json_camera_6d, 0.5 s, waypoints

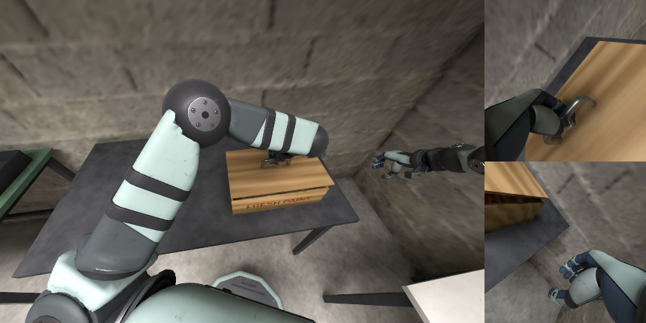R 500 34 584, 1 64 77, -16 -75 63, 30, tips 13 18 104, 18 61 105, 3 60 105, -11 61 102. L 132 1 593, 0 69 73, 16 72 -68, 0, tips 12 -37 103, 18 -44 105, 4 -39 104, -11 -43 102. Base. Camera 623, 0 -65 -76
{"right": {"position": [0.500, 0.034, 0.584], "rotation": [-0.986, 0.133, -0.097, -0.164, -0.755, 0.635], "gripper": 0.030, "thumb": [0.013, 0.018, 0.104], "index": [0.018, 0.061, 0.105], "middle": [0.003, 0.060, 0.105], "ring": [-0.011, 0.061, 0.102]}, "left": {"position": [0.132, 0.001, 0.593], "rotation": [0.987, -0.118, 0.111, 0.162, 0.715, -0.680], "gripper": 0.000, "thumb": [0.012, -0.037, 0.103], "index": [0.018, -0.044, 0.105], "middle": [0.004, -0.039, 0.104], "ring": [-0.011, -0.043, 0.102]}, "base": [0.000, 0.000, 0.000]}

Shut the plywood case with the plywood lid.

{"right": {"position": [0.500, 0.034, 0.584], "rotation": [-0.986, 0.134, -0.096, -0.164, -0.755, 0.635], "gripper": 0.031, "thumb": [0.013, 0.017, 0.104], "index": [0.018, 0.061, 0.105], "middle": [0.003, 0.060, 0.105], "ring": [-0.011, 0.061, 0.102]}, "left": {"position": [0.135, 0.007, 0.600], "rotation": [0.979, -0.145, 0.140, 0.201, 0.702, -0.683], "gripper": 0.000, "thumb": [0.011, -0.052, 0.096], "index": [0.017, -0.035, 0.101], "middle": [0.004, -0.035, 0.102], "ring": [-0.010, -0.040, 0.101]}, "base": [0.000, 0.000, 0.000]}
